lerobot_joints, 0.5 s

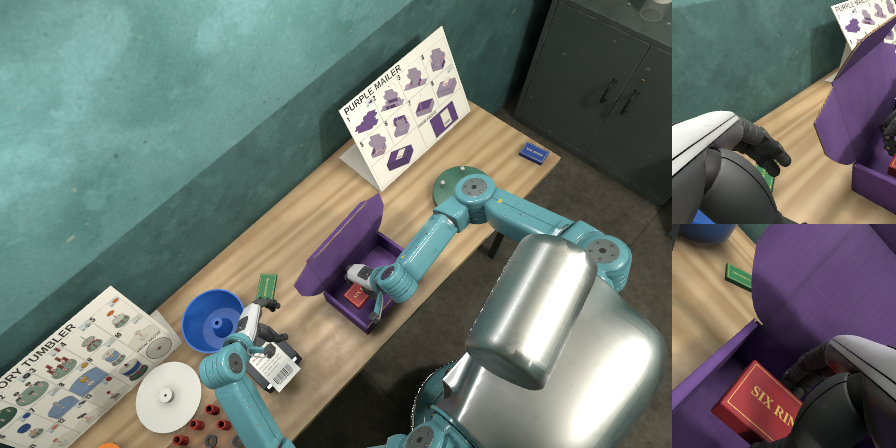R joints 82 8 -91 104 35 -92 92, 465 50 867, 0 0 -100, 100 7 0, 50, tips 16 14 124, 21 78 125, 4 79 125. L joints 47 47 -13 96 84 -85 8, 521 270 980, -21 -45 -87, -91 42 0, 62, tips 15 -8 124, 21 -85 126, 4 -85 126. Torso joints 262. Base. Camera 122 293 2067, 39 -24 -89, -69 -71 -11
{"right_j1.pos": 81.6, "right_j2.pos": 7.6, "right_j3.pos": -91.3, "right_j4.pos": 104.1, "right_j5.pos": 35.0, "right_j6.pos": -92.1, "right_j7.pos": 91.5, "right_grip.pos": 52, "right_thumb_x.pos": 15.8, "right_thumb_y.pos": 13.7, "right_thumb_z.pos": 124.5, "right_index_x.pos": 20.8, "right_index_y.pos": 78.5, "right_index_z.pos": 125.1, "right_middle_x.pos": 4.3, "right_middle_y.pos": 78.9, "right_middle_z.pos": 124.9, "left_j1.pos": 46.7, "left_j2.pos": 47.0, "left_j3.pos": -12.6, "left_j4.pos": 96.4, "left_j5.pos": 84.4, "left_j6.pos": -84.6, "left_j7.pos": 8.2, "left_grip.pos": 64, "left_thumb_x.pos": 15.1, "left_thumb_y.pos": -8.4, "left_thumb_z.pos": 124.5, "left_index_x.pos": 21.1, "left_index_y.pos": -85.0, "left_index_z.pos": 125.6, "left_middle_x.pos": 4.2, "left_middle_y.pos": -84.9, "left_middle_z.pos": 125.6, "t1.pos": 262.5, "forward.pos": 0.0, "left.pos": 0.0, "turn_left.pos": 0.0}

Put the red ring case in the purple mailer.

{"right_j1.pos": 77.9, "right_j2.pos": 7.3, "right_j3.pos": -95.6, "right_j4.pos": 100.5, "right_j5.pos": 30.3, "right_j6.pos": -87.3, "right_j7.pos": 93.2, "right_grip.pos": 37, "right_thumb_x.pos": 15.7, "right_thumb_y.pos": 16.7, "right_thumb_z.pos": 124.5, "right_index_x.pos": 20.9, "right_index_y.pos": 76.4, "right_index_z.pos": 125.1, "right_middle_x.pos": 4.3, "right_middle_y.pos": 77.9, "right_middle_z.pos": 124.9, "left_j1.pos": 46.6, "left_j2.pos": 47.0, "left_j3.pos": -12.6, "left_j4.pos": 96.3, "left_j5.pos": 84.3, "left_j6.pos": -84.5, "left_j7.pos": 8.1, "left_grip.pos": 64, "left_thumb_x.pos": 15.2, "left_thumb_y.pos": -8.6, "left_thumb_z.pos": 124.5, "left_index_x.pos": 21.1, "left_index_y.pos": -84.6, "left_index_z.pos": 125.6, "left_middle_x.pos": 4.2, "left_middle_y.pos": -84.8, "left_middle_z.pos": 125.6, "t1.pos": 263.4, "forward.pos": -0.1, "left.pos": 0.0, "turn_left.pos": 0.0}
